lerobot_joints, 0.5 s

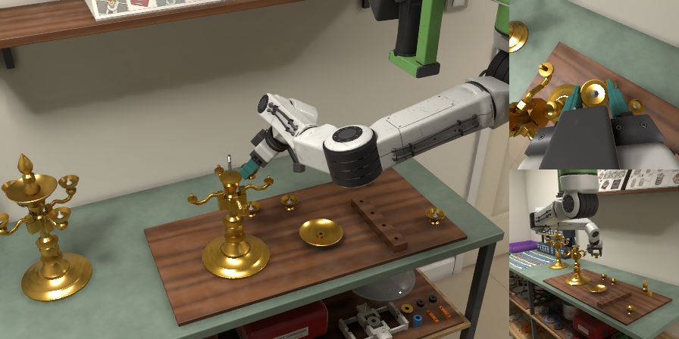R joints -95 77 99 96 -46 -58 -55, 759 417 203, 46 41 -79, 66 -75 -1, 48. Torso joints 597. Base. Camera -475 847 1035, 79 -28 -54, -36 -93 -4
{"j1.pos": -94.9, "j2.pos": 77.5, "j3.pos": 98.7, "j4.pos": 96.3, "j5.pos": -45.6, "j6.pos": -57.8, "j7.pos": -55.0, "grip.pos": 51, "t1.pos": 597.4, "forward.pos": 0.0, "left.pos": 0.0, "turn_left.pos": 0.0}

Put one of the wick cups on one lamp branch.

{"j1.pos": -112.8, "j2.pos": 86.3, "j3.pos": 102.1, "j4.pos": 101.2, "j5.pos": -87.2, "j6.pos": -41.0, "j7.pos": 5.3, "grip.pos": 40, "t1.pos": 597.1, "forward.pos": 0.0, "left.pos": 0.0, "turn_left.pos": 0.0}
